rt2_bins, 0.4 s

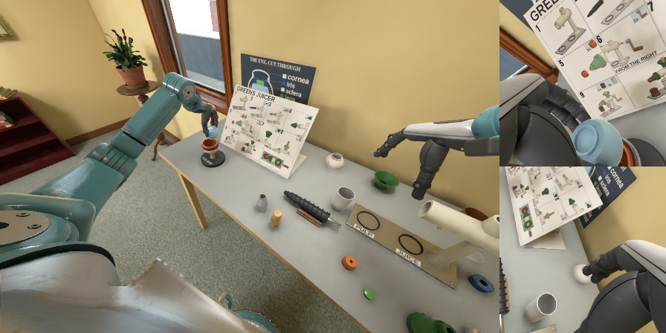R 487 -123 294, 0 0 -100, 87 49 0, 96, tips 15 -12 123, 21 106 124, 4 106 125. L 584 456 174, 0 -1 -100, -98 -21 0, 50, tips 15 -11 124, 21 -77 126, 4 -76 125. Base. Camera 128 38 544, 63 33 -70, 46 -89 0

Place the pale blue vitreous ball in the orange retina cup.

0 128 128 128 128 128 128 0 128 128 128 128 128 128 128 128 128 129 141 124 129 128 137 161 128 128 128 128 128 128 128 128 128 128 128 128
